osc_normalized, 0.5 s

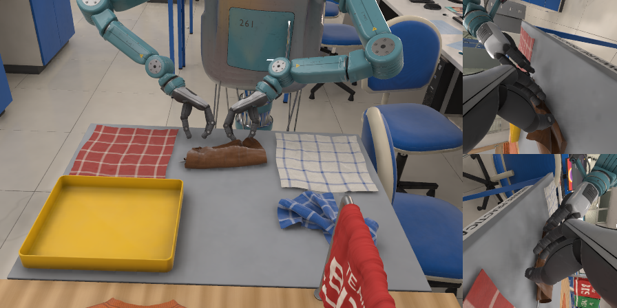R 401 -146 29, 57 12 -81, -10 99 8, 29, tips 15 25 125, 21 69 126, 4 69 125. L 393 -15 28, 58 5 -81, -11 99 -2, 30, tips 15 -24 124, 21 -69 125, 4 -69 125. Base. Camera 1446 62 685, -82 -8 -56, -13 99 5

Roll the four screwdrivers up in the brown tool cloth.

[-0.004, -0.082, 0.159, -0.038, 0.273, 0.005, 0.40, 0.000, 0.000, 0.000, 0.000, 0.000, 0.000, 0.000, 0.000, 0.000, -0.036, 0.044, 0.162, -0.034, 0.280, -0.001, 0.38, 0.000, 0.000, 0.000, 0.000, 0.000, 0.000, 0.000, 0.000, 0.000, 0.000, 0.000, 0.000]
